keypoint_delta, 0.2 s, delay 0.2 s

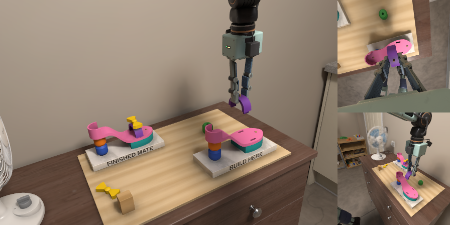R 187 342 752, 0 100 0, 88 0 47, 27. Base. Camera 1444, -4 46 89, 100 8 0

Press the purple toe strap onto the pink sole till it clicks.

R528574507509499504494499496 B500500500
